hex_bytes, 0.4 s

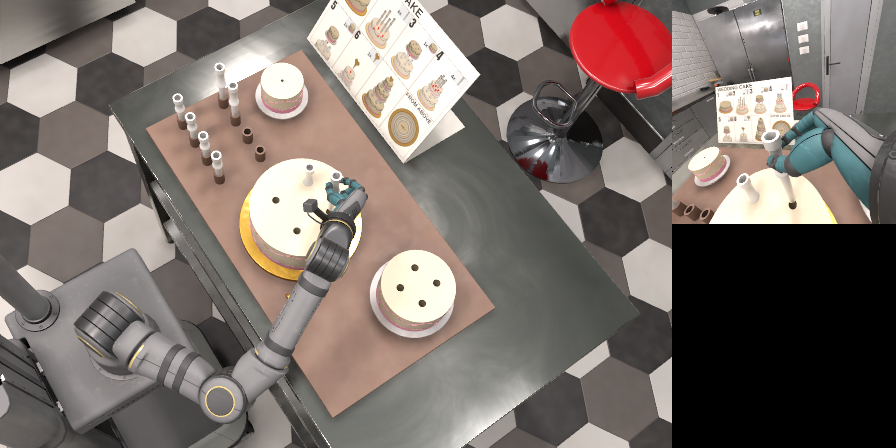R 111 1307 623, -36 56 75, 90 0 44, 6, tips 13 25 105, 13 50 105, 6 38 53. Base. Camera 1570, 8 92 38, 100 -8 0

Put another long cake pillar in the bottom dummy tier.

7BE7FF82A800800800FFF800800800800800800800800800800800800
